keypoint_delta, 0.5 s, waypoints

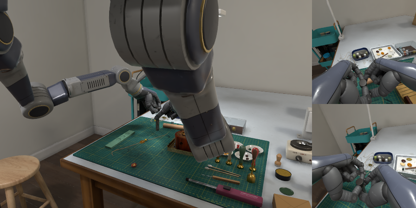R 9 328 913, -70 67 26, 35 1 93, 3, tips 14 35 124, 15 61 126, 7 45 63, -10 44 56, -22 42 51. L 11 316 915, 44 88 -16, -35 1 -94, 6, tips 19 -32 105, 18 -60 106, 7 -45 63, -10 -43 56, -22 -41 51. Camera 401, 0 29 96, 100 0 0

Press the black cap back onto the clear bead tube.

R500500500502499505499499496t502512496i502489497m500500500r500499500l501499500 L501496501501500503497500492t500499499i500502500m500500500r500500501l501500501
